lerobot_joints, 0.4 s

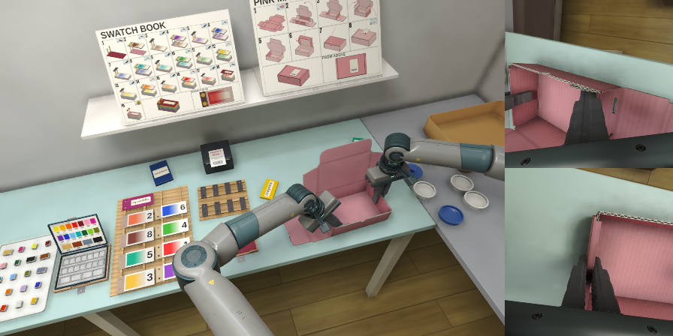R joints 89 39 -93 93 -91 86 -126, 651 -233 818, 0 0 -100, 0 100 0, 8. L joints 85 27 -94 99 -83 51 -98, 598 -53 822, 0 -57 -82, -24 80 -56, 0. Torso joints 591. Base. Camera 117 321 1763, 65 -14 -75, -28 -96 -7
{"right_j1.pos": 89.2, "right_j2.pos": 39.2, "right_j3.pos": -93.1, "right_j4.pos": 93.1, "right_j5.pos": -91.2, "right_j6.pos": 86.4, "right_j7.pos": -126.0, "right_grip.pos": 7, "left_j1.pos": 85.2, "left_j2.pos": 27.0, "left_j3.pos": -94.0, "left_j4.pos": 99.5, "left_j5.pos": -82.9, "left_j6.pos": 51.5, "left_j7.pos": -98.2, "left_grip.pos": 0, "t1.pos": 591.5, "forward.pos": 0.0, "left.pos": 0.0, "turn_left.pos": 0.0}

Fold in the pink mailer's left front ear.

{"right_j1.pos": 88.7, "right_j2.pos": 39.1, "right_j3.pos": -93.3, "right_j4.pos": 92.9, "right_j5.pos": -91.4, "right_j6.pos": 86.0, "right_j7.pos": -126.2, "right_grip.pos": 0, "left_j1.pos": 85.0, "left_j2.pos": 30.9, "left_j3.pos": -92.3, "left_j4.pos": 96.3, "left_j5.pos": -77.2, "left_j6.pos": 53.5, "left_j7.pos": -110.6, "left_grip.pos": 0, "t1.pos": 589.0, "forward.pos": 0.0, "left.pos": 0.1, "turn_left.pos": 0.0}
